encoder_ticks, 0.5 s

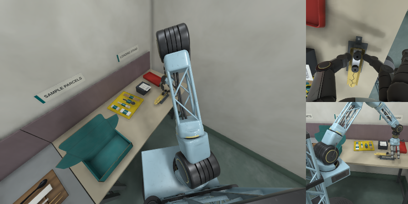R joints -11 42 -22 97 22 45 108, 760 -59 81, 1 1 -100, -64 -77 -1, 32, tips 0 -29 176, 30 124 157, 0 27 178, -30 125 157. Torso joints 473. Camera 16 192 819, 63 -10 -77, -15 -99 0
1925,2528,1797,3152,2296,2556,3276,32,0,-29,176,30,124,157,0,27,178,-30,125,157,473

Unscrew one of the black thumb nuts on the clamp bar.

1934,2526,1808,3150,2284,2556,3235,8,0,-24,176,30,124,157,0,22,178,-30,125,157,473
